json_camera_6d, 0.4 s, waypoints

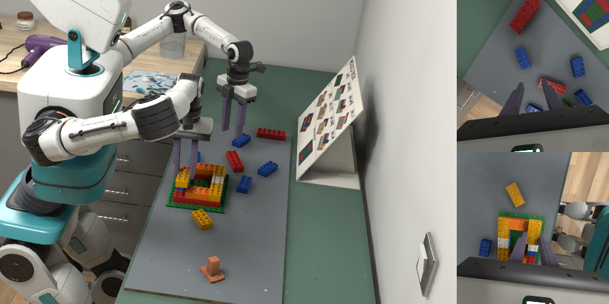R -120 57 1751, -8 87 49, -99 -12 5, 30. L 11 -67 1995, -9 86 49, 67 42 -61, 48. Base. Camera 1024, 9 -86 -50
{"right": {"position": [-0.120, 0.057, 1.751], "rotation": [-0.102, 0.485, -0.868, -0.991, -0.124, 0.047], "gripper": 0.030}, "left": {"position": [0.011, -0.067, 1.995], "rotation": [0.733, -0.276, 0.622, 0.674, 0.420, -0.608], "gripper": 0.048}, "base": [0.000, 0.000, 0.000]}

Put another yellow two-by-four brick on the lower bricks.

{"right": {"position": [-0.127, 0.060, 1.765], "rotation": [-0.086, 0.492, -0.866, -0.992, -0.119, 0.031], "gripper": 0.021}, "left": {"position": [0.043, -0.075, 2.059], "rotation": [0.571, -0.370, 0.733, 0.817, 0.348, -0.461], "gripper": 0.048}, "base": [0.000, 0.000, 0.000]}
